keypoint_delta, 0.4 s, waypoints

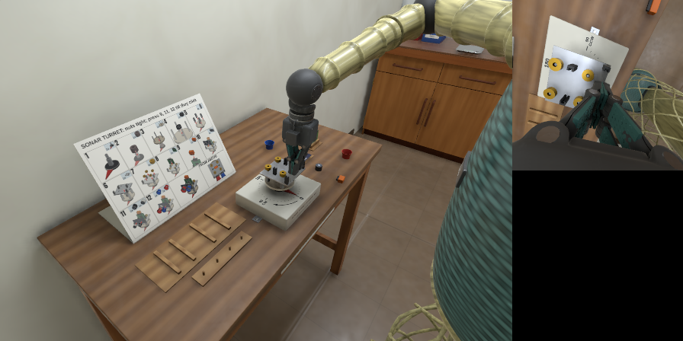R 114 492 690, 0 100 0, 83 0 -56, 0. Base. Camera 648, 0 59 81, 100 0 0

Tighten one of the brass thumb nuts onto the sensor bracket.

R500481529496497456503497474 B500500500
